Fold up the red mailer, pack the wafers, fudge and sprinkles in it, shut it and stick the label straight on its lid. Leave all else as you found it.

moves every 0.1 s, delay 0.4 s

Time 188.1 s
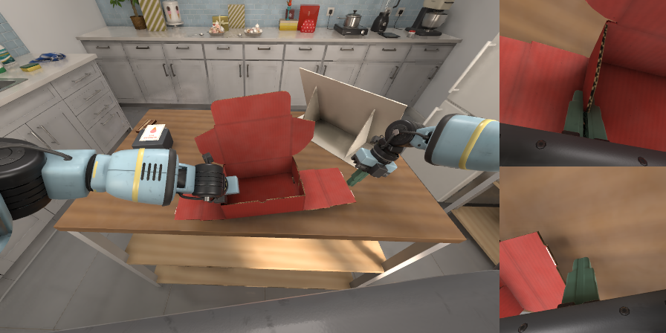C546 R585628349469595497595531494000e627545284 L479630345508586550599487507002e409552292 E493546

hold
R500501499
hold
hold
hold
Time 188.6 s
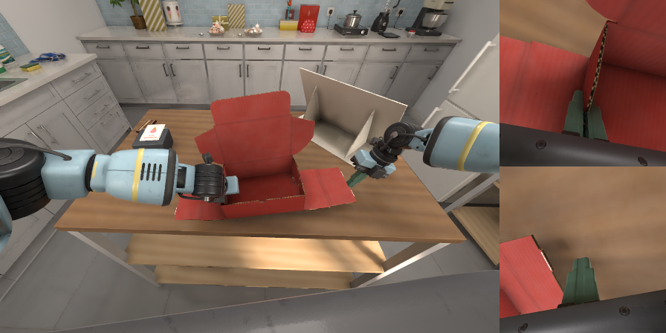C546 R585628350469595497595531494000e627545284 L479630345508586550599487507002e409552292 E493546

R488499500
R476498499500500499500
R476492499500500496500 L500503500500500501500
R481487499501500492500 L500503500500500504500
R477487498501500489500 L503503499500500505500
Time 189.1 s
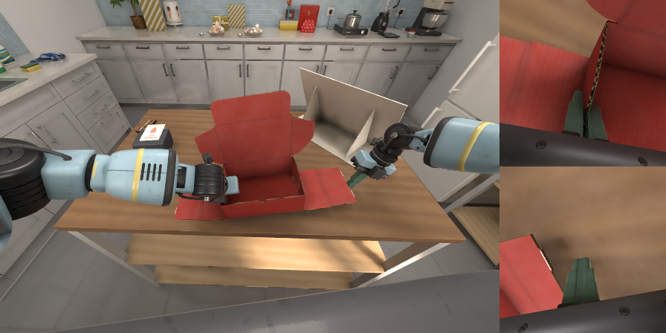C546 R585628349469595497595531494000e627545284 L479630345507586551599487507002e409552292 E493546

R474491498500500486500 L504503499500500504500
R472493498500500484500e475481521 L504503499500500503500
R472493498501500485510e472481522 L504503499500501502500
R472487498501500491506
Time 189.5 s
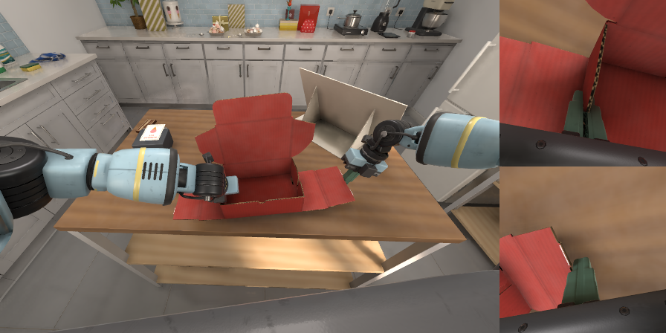C546 R577625349475597498597524494000e625542287 L478630345503586550599492507003e410551293 E493546

R474480497500500497517 L503503499500500501500
R476475498
R477477498499500500531
R480482499
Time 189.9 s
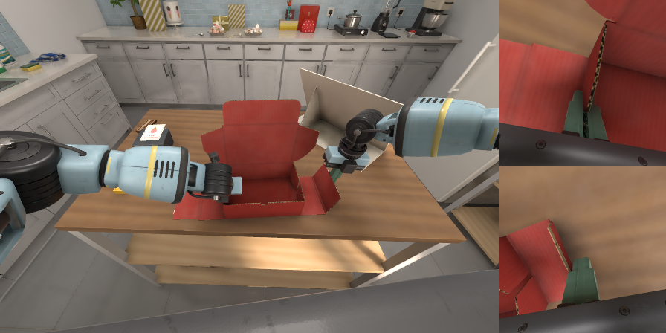C546 R567621348495600500600505495000e615535295 L478630345497587550600499507003e415550294 E493546

R484489500500499501536
R488497500500498502500
R490502500500497504524
R493506500500493507500
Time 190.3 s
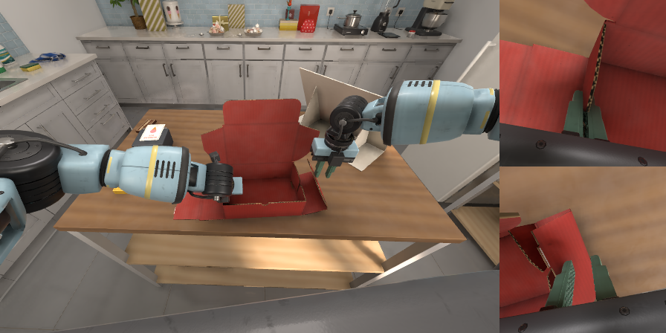C546 R555611347500600500600500495030e609530298 L479630345496586550600500507003e415550294 E493546

R495510500500489512507
R496512500500492518500
R496513500499497522500e521521487
R495512501498499524500e519522487
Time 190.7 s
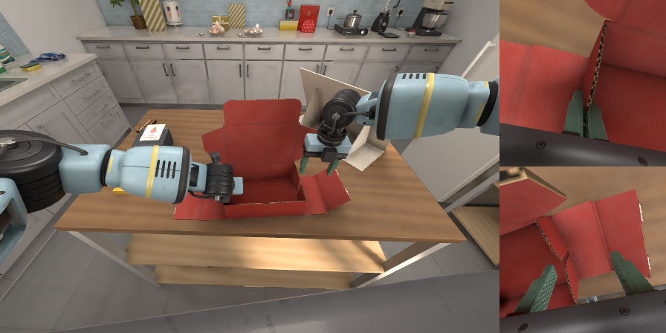C546 R549609346497600500600503497080e607529299 L479630345496586550600500507002e415550294 E493546

R494509501499500522487
R493507500499500516500
R492502501500500510484
R491500500500500507500
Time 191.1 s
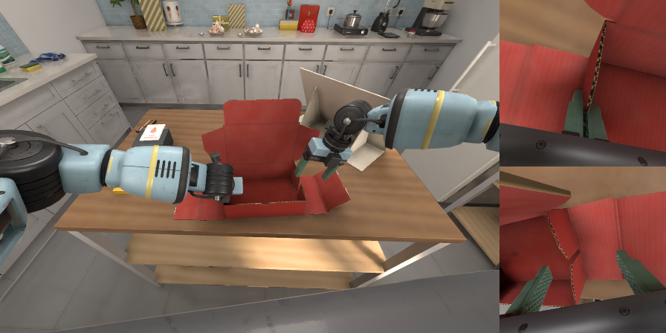C546 R547614346473596497596527508087e614537296 L479630345496587550600500507002e415550294 E493546

R490500499500500506492
R491500499499500505500
R492500500499500505493
R492499501500500506500
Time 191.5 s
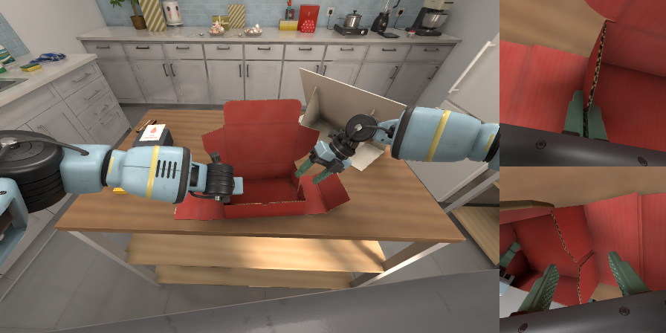C546 R544616346450586496586551508062e619545292 L479630345496587550600500507002e415550294 E493546

R493500500500500505500
R496499500500500503500
hold
hold
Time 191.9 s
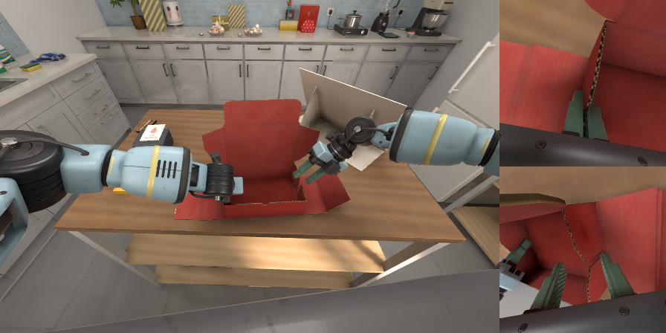C546 R540616346443582495581558507047e619547292 L479630345496587550600500507002e415550294 E493546

R500501500
hold
hold
hold
R500501500
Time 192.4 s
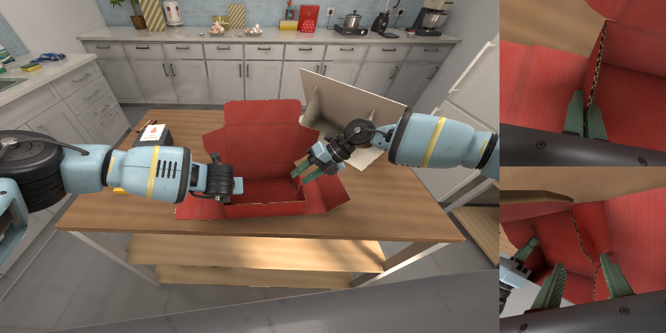C546 R538616346439579495578562507047e619549292 L479630345496587550600500507002e415550294 E493546

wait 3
R521491500497506493483
R542482499494511485470
R552482500496510483500e514474485
R553490501498506483462
R554496502499503484500
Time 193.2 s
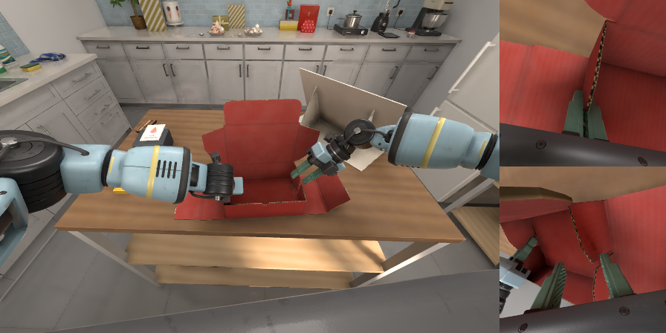C546 R539616345440580495579561506047e619549292 L479630345496587550600500507002e415550294 E493546

R555502503499501485463
R550513503500500486500
R541526503501499487500
R525539502500500490500e497506504
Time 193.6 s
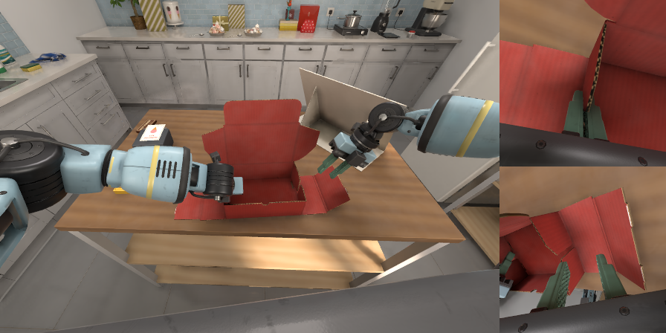C546 R561609346461592498592539493030e625540286 L479630346496587550600500507002e415550294 E493546

R508545501500500494500e491509512
R492535500500500495500
R482519499500500495500
R478501500501500494500
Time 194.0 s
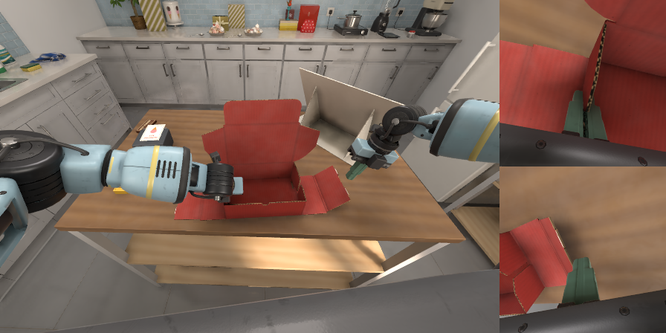C546 R579615347478597499597522493000e628540283 L479630345496587550600500507002e415550294 E493546

R477491499501500493500
R476485499500500492500
R475484499500500492500
R474482499500500495500
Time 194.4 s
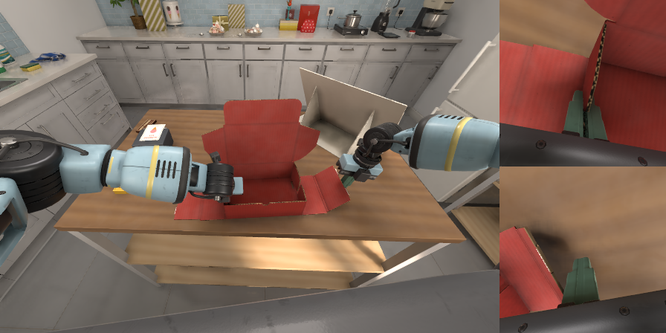C546 R576629347487599499599513493000e623542288 L479630345496587550600500507002e415550294 E493546

R476483499500500497500
R485489499
hold
hold
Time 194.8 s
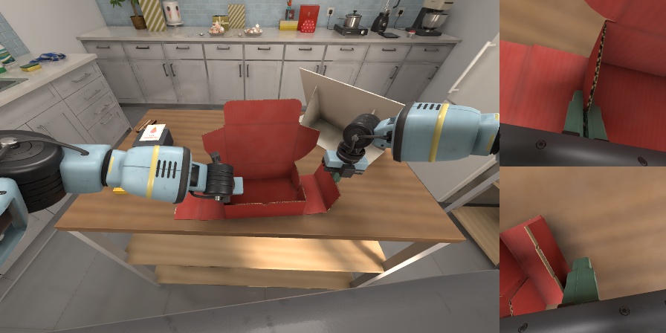C546 R566622346498600500600502493000e617538294 L479630345496587550600500507002e415550294 E493546

hold
R503507501499500511500
R506513501499500521500e523516483
R508515501499500524500
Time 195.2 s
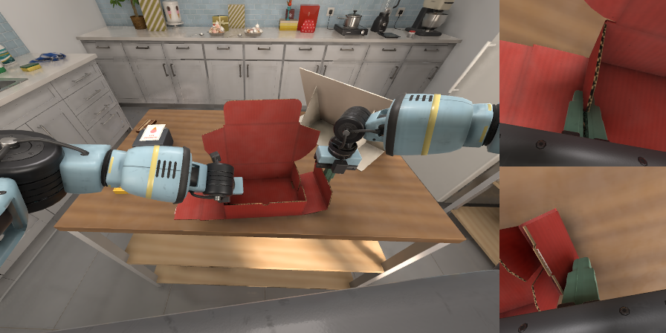C546 R561619346500600500600500493000e613535296 L479630345496587550600500507002e415550294 E493546

R506515501499500524500
R504517501499500524500
R502517501499500523500
R496510501500500520500
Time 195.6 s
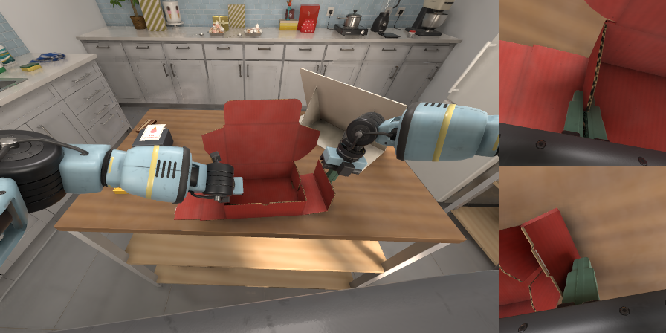C546 R562621346485599499599515493000e619539292 L479630345496587550600500507002e415550294 E493546

R489501500500500515500
R484489500
R480480499500500500500
R476477499
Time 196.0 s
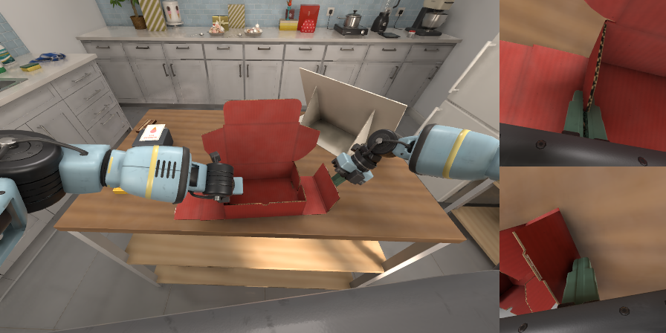C546 R564629346448585496585552492000e625550286 L479630345496587550600500507002e415550294 E493546

R473480499500500500510e494488507
R473484499500499506509
R476487499501497512518
R482495498503496516500
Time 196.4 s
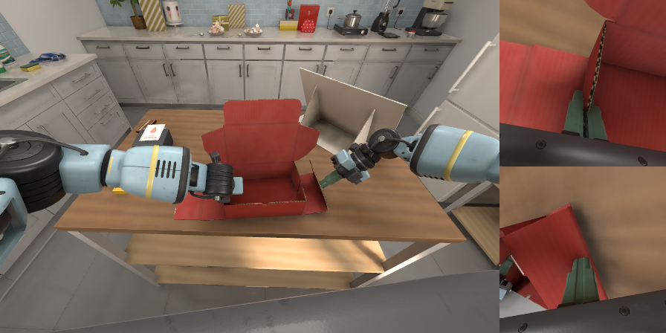C546 R557623345441581496581559492000e626551285 L479630345496587550600500507002e415550294 E493546

R486499498504495517515
R489501499504495514500e501524496
R488503498503495510500e499531495
R488504498502496509511e497537493
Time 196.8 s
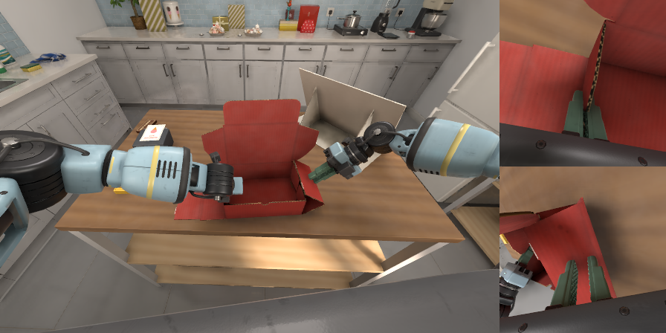C546 R548616346432573496573568494019e625550286 L479630346496586550600500507002e415550295 E493546

R486506498501497504500e495529497
R480509498501498496503
R476509497500498491500
R478511497500498488504
